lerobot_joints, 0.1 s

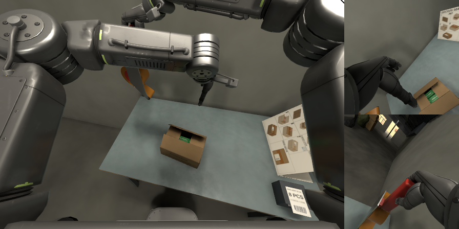R joints 122 8 -109 66 -40 39 159, 583 126 666, 13 26 -96, 38 88 29, 16, tips 9 24 104, 15 52 105, 3 52 105, -9 36 47, -18 35 43. L joints 111 8 -97 100 73 -69 73, 483 -117 532, 2 0 -100, -90 43 -1, 81, tips 13 11 103, 18 -89 104, 3 -90 105, -11 -90 103, -23 -88 85. Torso joints 930. Base. Head 0 50. Camera 133 -1 836, 64 0 -77, 0 -100 0
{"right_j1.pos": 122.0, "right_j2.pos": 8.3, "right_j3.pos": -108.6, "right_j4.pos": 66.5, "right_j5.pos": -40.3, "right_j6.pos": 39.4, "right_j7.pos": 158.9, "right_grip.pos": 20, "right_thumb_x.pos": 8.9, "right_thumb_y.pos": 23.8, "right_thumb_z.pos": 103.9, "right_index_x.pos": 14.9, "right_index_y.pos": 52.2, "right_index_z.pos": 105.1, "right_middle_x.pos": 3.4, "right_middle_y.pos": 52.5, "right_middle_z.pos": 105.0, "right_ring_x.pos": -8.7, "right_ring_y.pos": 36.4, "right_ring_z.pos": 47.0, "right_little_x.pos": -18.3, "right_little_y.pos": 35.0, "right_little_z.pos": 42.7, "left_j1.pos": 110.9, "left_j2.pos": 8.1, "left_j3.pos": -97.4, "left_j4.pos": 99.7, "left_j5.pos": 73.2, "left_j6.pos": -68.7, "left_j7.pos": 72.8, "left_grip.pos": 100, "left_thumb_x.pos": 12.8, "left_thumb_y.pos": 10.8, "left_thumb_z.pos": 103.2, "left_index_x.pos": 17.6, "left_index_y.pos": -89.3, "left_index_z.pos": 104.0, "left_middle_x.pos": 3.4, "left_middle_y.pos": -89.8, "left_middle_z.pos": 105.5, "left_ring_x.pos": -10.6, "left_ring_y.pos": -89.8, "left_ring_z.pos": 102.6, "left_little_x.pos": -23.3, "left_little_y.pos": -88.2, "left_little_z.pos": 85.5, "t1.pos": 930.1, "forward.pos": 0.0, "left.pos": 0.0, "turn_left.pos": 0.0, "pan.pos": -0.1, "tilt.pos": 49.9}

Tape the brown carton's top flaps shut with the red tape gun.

{"right_j1.pos": 122.5, "right_j2.pos": 8.0, "right_j3.pos": -108.6, "right_j4.pos": 65.0, "right_j5.pos": -40.0, "right_j6.pos": 42.0, "right_j7.pos": 158.5, "right_grip.pos": 1, "right_thumb_x.pos": 11.7, "right_thumb_y.pos": 60.8, "right_thumb_z.pos": 84.9, "right_index_x.pos": 16.6, "right_index_y.pos": 32.4, "right_index_z.pos": 96.3, "right_middle_x.pos": 4.4, "right_middle_y.pos": 33.3, "right_middle_z.pos": 94.7, "right_ring_x.pos": -8.9, "right_ring_y.pos": 35.5, "right_ring_z.pos": 46.6, "right_little_x.pos": -17.7, "right_little_y.pos": 34.2, "right_little_z.pos": 43.3, "left_j1.pos": 109.9, "left_j2.pos": 2.2, "left_j3.pos": -97.9, "left_j4.pos": 94.5, "left_j5.pos": 71.6, "left_j6.pos": -68.5, "left_j7.pos": 75.8, "left_grip.pos": 100, "left_thumb_x.pos": 12.9, "left_thumb_y.pos": 10.8, "left_thumb_z.pos": 103.3, "left_index_x.pos": 17.4, "left_index_y.pos": -88.9, "left_index_z.pos": 103.7, "left_middle_x.pos": 3.7, "left_middle_y.pos": -89.5, "left_middle_z.pos": 104.7, "left_ring_x.pos": -10.5, "left_ring_y.pos": -89.1, "left_ring_z.pos": 102.3, "left_little_x.pos": -23.3, "left_little_y.pos": -88.4, "left_little_z.pos": 85.8, "t1.pos": 929.9, "forward.pos": 0.0, "left.pos": 0.1, "turn_left.pos": 0.0, "pan.pos": -0.1, "tilt.pos": 49.9}
